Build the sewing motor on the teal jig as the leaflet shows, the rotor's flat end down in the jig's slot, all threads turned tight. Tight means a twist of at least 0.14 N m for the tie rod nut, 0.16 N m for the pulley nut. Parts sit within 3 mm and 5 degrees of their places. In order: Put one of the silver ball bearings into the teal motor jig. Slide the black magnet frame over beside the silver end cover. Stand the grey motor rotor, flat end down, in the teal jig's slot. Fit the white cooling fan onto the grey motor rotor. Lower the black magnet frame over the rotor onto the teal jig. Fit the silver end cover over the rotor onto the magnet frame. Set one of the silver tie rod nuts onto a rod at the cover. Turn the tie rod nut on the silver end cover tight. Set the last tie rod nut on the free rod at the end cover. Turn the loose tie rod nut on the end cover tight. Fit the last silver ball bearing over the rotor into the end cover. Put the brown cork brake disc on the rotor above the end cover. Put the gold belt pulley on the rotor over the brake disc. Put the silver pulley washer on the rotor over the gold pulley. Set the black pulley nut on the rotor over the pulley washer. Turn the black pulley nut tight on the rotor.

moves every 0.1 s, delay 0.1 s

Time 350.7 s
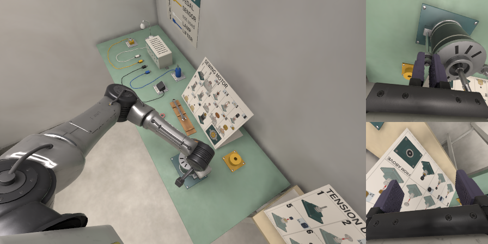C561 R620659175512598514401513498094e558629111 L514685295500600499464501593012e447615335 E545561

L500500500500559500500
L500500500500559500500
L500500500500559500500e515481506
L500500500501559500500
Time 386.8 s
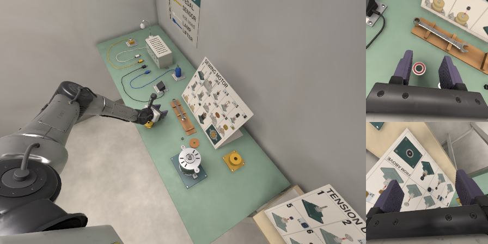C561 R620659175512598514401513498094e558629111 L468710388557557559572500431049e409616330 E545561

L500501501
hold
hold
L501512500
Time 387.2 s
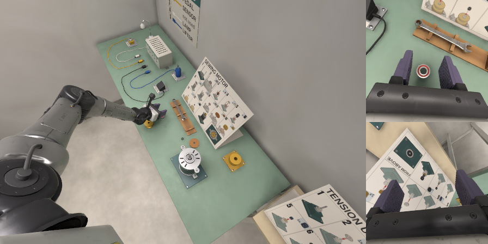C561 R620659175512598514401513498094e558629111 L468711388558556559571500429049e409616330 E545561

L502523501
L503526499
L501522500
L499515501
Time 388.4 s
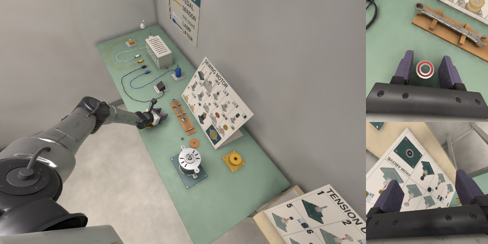C561 R620659175512598514401513498094e558629111 L468723389558557559571500430038e419626326 E545561

L500501499501500499465
hold
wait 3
L503490493501501499500
L506478485501502499500
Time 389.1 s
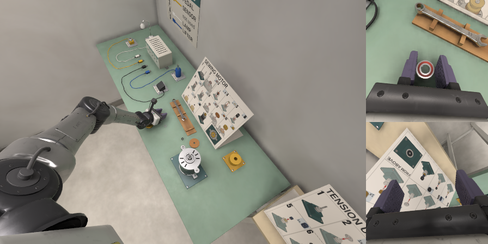C561 R620659175512598514401513498094e558629111 L468722388558557559571500430034e417625327 E545561

L508469476501502499500
L513466468500503500500e471472509
L516467462500504500500e478472509
L517469460500504500500
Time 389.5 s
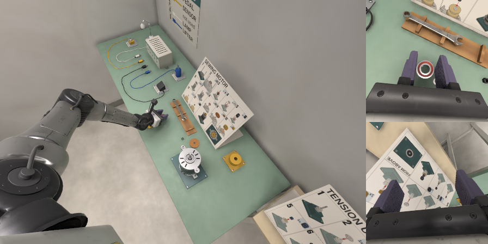C561 R620659174512598514401513498094e558629111 L473710377560556557569500428034e405614330 E545561

L516470459500504500500
L516470459500504499500
L517471459500504499500
L517471459500504500500
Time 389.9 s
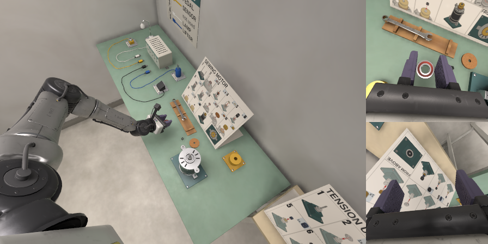C561 R620659175512598514401513498094e558629111 L480697359563555554565500424034e399607331 E545561

L517470459500504500500
L516471459500504500500
L516471459500504500500
L516471459500504499500e503495504
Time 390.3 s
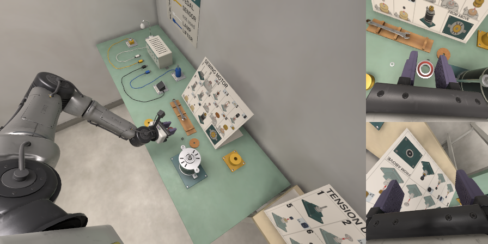C561 R620659175512598514401513498094e558629111 L487684341566556550561500420034e397603332 E545561

L516472459500504499500
L517473459500504500500
L517475458500504500500
L517476458500504500500
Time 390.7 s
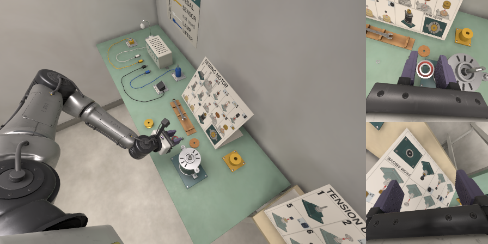C561 R620659175512598514401513498094e558629111 L494672324569556547556500417034e401604333 E545561

L515480462500504500500
L512484468500503500500
L509489476500502499500
L507492483
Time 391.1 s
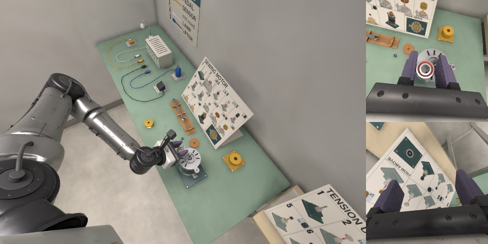C561 R620659175512598514401513498094e558629111 L500664308571556543552500414034e406609334 E545561

L504495491500501500500
L502498495
hold
L500500499
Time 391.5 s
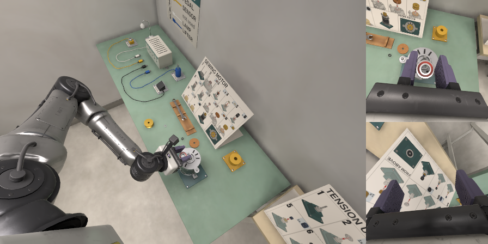C561 R620659175512598514401513498094e558629111 L501662304572555542551500414034e408610333 E545561

hold
hold
L506502504
L512504508
L515505510499501500500e512498504
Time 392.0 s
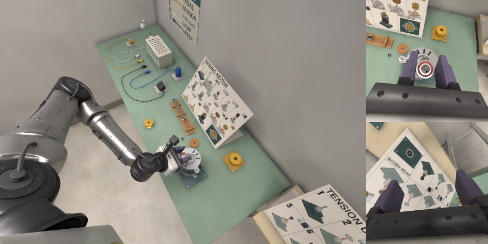C561 R620659175512598514401513498094e558629111 L503663305572555542551500414034e410611334 E545561

L514506509
L510505506500500500500
L506505503
L503506501
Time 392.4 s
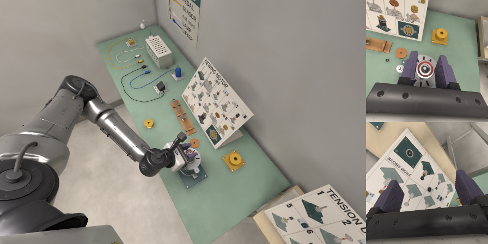C561 R620659175512598514401513498094e558629111 L508665309572556542550500414034e413611335 E545561

L501507500
L500509500
L499513500
L500520500
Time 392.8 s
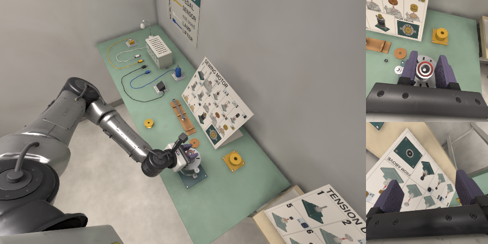C561 R620659175512598514401513498094e558629111 L509669309572555542550500414034e414613334 E545561

L500525500
L500520499
L500511500
L500506501
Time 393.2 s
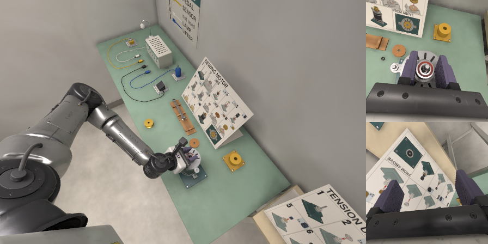C561 R620659175512598514401513498094e558629111 L509677309572555542550500414034e415617332 E545561

L500505500
L500506500
L500507500
hold
